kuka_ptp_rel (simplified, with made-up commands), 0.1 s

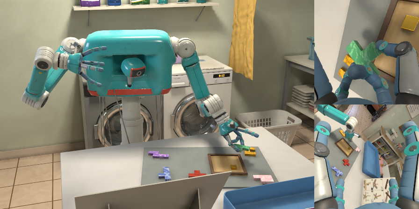R joints 46 32 -6 106 109 -77 52, 428 -92 443, -7 98 -19, 99 8 8, 126, tips 0 -73 123, 72 0 123, 0 72 123, -72 0 123. L joints 6 19 4 111 -11 -96 141, 425 475 78, 34 50 -80, 82 -57 -2, 43, tips 0 28 124, 97 0 107, 0 -29 123, 17 0 79. Torso joints 515. Camera 1769 74 765, -94 3 -34, 4 100 -1

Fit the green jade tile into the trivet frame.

R: PTP_REL {A1 -0.09, A2 0.01, A3 0.04, A4 -0.02, A5 0.04, A6 -0.03, A7 -0.09}
L: PTP_REL {A1 1.61, A2 -3.91, A3 0.58, A4 -1.38, A5 -5.92, A6 -2.07, A7 1.96}
L: GRIP(28.4)
